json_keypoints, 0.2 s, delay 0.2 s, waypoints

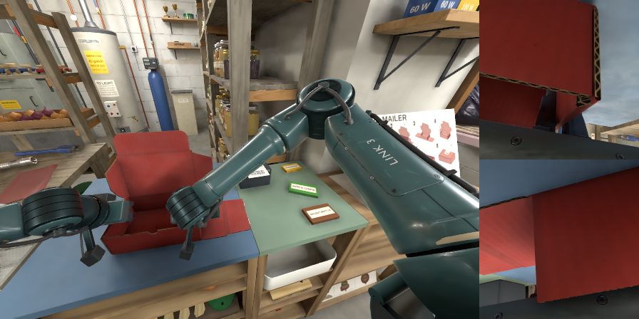R 468 -32 20, 62 -9 -78, 16 99 1, 2. L 513 173 36, 61 -9 -79, 16 99 1, 8. Base. Camera 113 -31 406, 81 -29 -51, -34 -94 0
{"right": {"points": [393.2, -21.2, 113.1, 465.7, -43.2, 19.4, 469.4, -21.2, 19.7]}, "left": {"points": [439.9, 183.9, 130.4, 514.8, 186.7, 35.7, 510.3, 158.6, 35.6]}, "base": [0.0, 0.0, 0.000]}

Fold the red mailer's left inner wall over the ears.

{"right": {"points": [401.8, -23.6, 148.0, 462.0, -65.6, 47.8, 472.8, -2.6, 48.3]}, "left": {"points": [440.6, 185.1, 124.0, 514.8, 182.6, 29.2, 511.5, 162.7, 29.3]}, "base": [-0.3, 0.3, 0.000]}
